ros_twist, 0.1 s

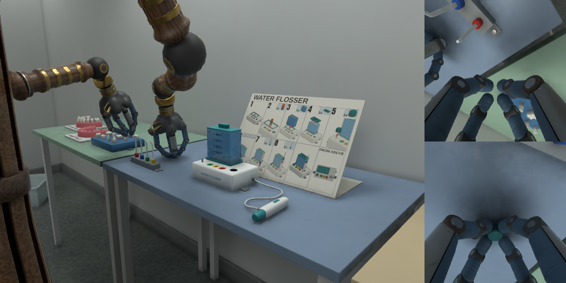R 582 184 22, 21 12 -97, 43 88 20, 22, tips 0 -20 178, 20 0 179, 0 21 178, -21 -1 178. L 461 327 113, 43 10 -90, -90 0 -43, 16, tips 0 18 178, 18 0 179, 0 -18 179, -18 0 179. Base. Camera -166 -859 365, 66 71 -23, 73 -68 -1

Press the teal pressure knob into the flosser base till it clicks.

right_twist: {linear: {x: 0.000, y: 0.000, z: 0.000}, angular: {x: 0.00, y: 0.00, z: 0.00}}
right_gripper: {position: 0.007}
right_thumb: {thumb_x: 0.000, thumb_y: 0.000, thumb_z: 0.000}
right_index: {index_x: 0.000, index_y: 0.000, index_z: 0.000}
right_middle: {middle_x: 0.000, middle_y: 0.000, middle_z: 0.000}
right_ring: {ring_x: 0.000, ring_y: 0.000, ring_z: 0.000}
left_twist: {linear: {x: 0.000, y: 0.000, z: 0.000}, angular: {x: 0.00, y: 0.00, z: 0.00}}
left_gripper: {position: 0.016}
left_thumb: {thumb_x: 0.000, thumb_y: 0.000, thumb_z: 0.000}
left_index: {index_x: 0.000, index_y: 0.000, index_z: 0.000}
left_middle: {middle_x: 0.000, middle_y: 0.000, middle_z: 0.000}
left_ring: {ring_x: 0.000, ring_y: 0.000, ring_z: 0.000}
cmd_vel: {linear: {x: 0.000, y: 0.000}, angular: {z: 0.00}}
